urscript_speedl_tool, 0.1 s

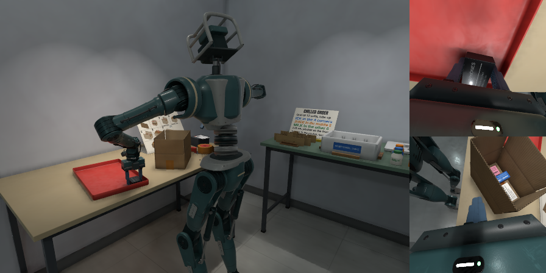R -19 322 1582, -44 74 -50, -88 -23 42, 0. L -374 533 1193, -1 100 -1, 81 2 58, 55. Base. Camera 552, 0 24 97, 100 0 0

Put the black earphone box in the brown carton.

speedl(in_tool([0.000, 0.000, 0.000, 0.00, 0.00, 0.00]), a=5) # right
rq_move(255) # right
speedl(in_tool([0.000, -0.001, -0.039, 0.00, 0.00, 0.00]), a=5) # left
rq_move(152) # left
set_base([0.000, 0.000, 0.00])
